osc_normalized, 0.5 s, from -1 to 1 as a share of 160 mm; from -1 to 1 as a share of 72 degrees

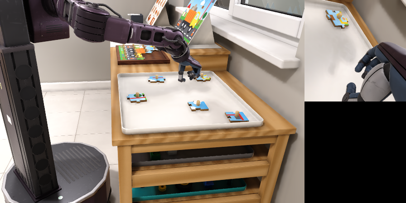R 337 -527 804, 2 0 -100, 99 -14 2, 12, tips 14 22 91, 14 57 92, 5 37 62, -8 34 56, -18 33 50. Base. Camera -399 -1110 1161, 62 65 -43, 73 -68 2

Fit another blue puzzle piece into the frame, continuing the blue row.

[-0.237, -0.474, -0.104, 0.000, 0.008, -0.170, 0.69, 0.000, 0.000, 0.000, 0.000, 0.000, 0.000, 0.000, 0.000, 0.000, 0.000, 0.000, 0.000, 0.000, 0.000, 0.000, 0.000, 0.000, 0.000]
